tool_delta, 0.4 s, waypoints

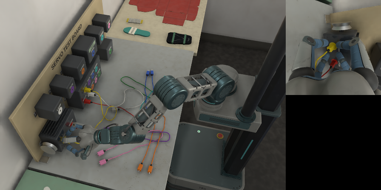R -313 1043 630, -86 46 20, -11 -57 82, 40, tips 0 -34 157, 25 0 155, 0 25 154, -31 0 156. Base. Camera 1932, 1 76 65, 100 -1 0

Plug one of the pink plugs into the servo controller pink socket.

R495497466500500500506t500501500i508500503m500508502r498500501 B500500500
